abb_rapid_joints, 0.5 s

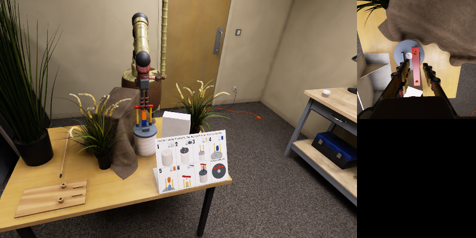R joints -20 30 21 63 0 66 83, 705 241 332, 1 0 -100, -89 -45 -1, 36. Torso joints 235. Base. Camera 1749 576 943, -84 -9 -54, -16 98 7
MoveAbsJ [-19.6,30.0,20.6,62.8,-0.1,66.0,82.8], vmax, fine, tool0;
g_MoveTo 36.3;
Set_torso [235.4];
Set_base [0.0,0.0,0.0];

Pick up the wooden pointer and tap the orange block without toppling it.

MoveAbsJ [-15.3,22.3,20.4,67.8,-0.1,68.9,76.5], vmax, fine, tool0;
